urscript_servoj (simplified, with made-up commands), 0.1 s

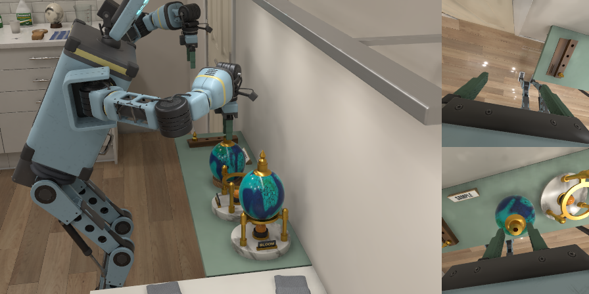R joints 121 53 -83 108 95 -99 55, 483 -271 986, -1 -1 -100, -1 -100 1, 46. L joints 140 63 -90 112 -72 105 -128, 435 319 1079, 0 0 -100, 0 -100 0, 110. Torso joints 398. Base. Camera 176 -1940 1694, 15 90 -41, 99 -17 -1
right: servoj([2.1111, 0.9332, -1.4525, 1.8840, 1.6626, -1.7286, 0.9658])
right: rq_move(147)
left: servoj([2.4504, 1.0939, -1.5677, 1.9591, -1.2577, 1.8284, -2.2344])
left: rq_move(0)
set_torso([0.398])
set_base([0.000, 0.000, 0.0000])

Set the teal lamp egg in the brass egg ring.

right: servoj([2.0829, 0.9387, -1.4623, 1.8945, 1.6380, -1.7021, 0.9668])
left: servoj([2.4495, 1.0943, -1.5684, 1.9592, -1.2584, 1.8278, -2.2350])
